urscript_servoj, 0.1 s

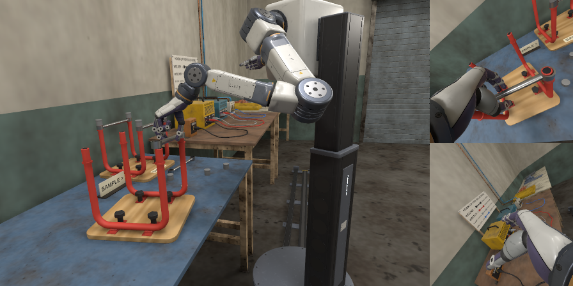R joints 14 23 -10 135 -9 -69 106, 570 -232 1260, 85 46 -25, 49 -86 11, 96, tips 15 -12 123, 21 106 124, 4 106 125, -13 107 122, -28 104 102. L joints -48 9 65 134 48 -68 8, 173 534 1013, 7 -4 -100, -75 -66 -3, 27, tips 15 -26 124, 24 -68 125, 6 -68 125, -10 -40 69, -21 -39 59. Torso joints 851. Base. Camera -559 958 1201, 74 -62 -25, -65 -76 -4
servoj([0.2418, 0.4053, -0.1707, 2.3633, -0.1652, -1.2058, 1.8544]) # right
rq_move(0) # right
set_thumb([0.015, -0.012, 0.123]) # right
set_index([0.021, 0.106, 0.124]) # right
set_middle([0.004, 0.106, 0.125]) # right
set_ring([-0.013, 0.107, 0.122]) # right
set_little([-0.028, 0.104, 0.102]) # right
servoj([-0.8411, 0.1486, 1.1387, 2.3320, 0.8349, -1.1943, 0.1372]) # left
rq_move(182) # left
set_thumb([0.015, -0.026, 0.124]) # left
set_index([0.024, -0.068, 0.125]) # left
set_middle([0.006, -0.068, 0.125]) # left
set_ring([-0.010, -0.040, 0.069]) # left
set_little([-0.021, -0.039, 0.059]) # left
set_torso([0.851])
set_base([0.000, 0.000, 0.0000])

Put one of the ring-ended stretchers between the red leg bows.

servoj([-0.8490, 0.1540, 1.1532, 2.3180, 0.8552, -1.1882, 0.1246]) # left
set_index([0.025, -0.067, 0.125]) # left
set_ring([-0.010, -0.040, 0.067]) # left
set_little([-0.021, -0.039, 0.060]) # left
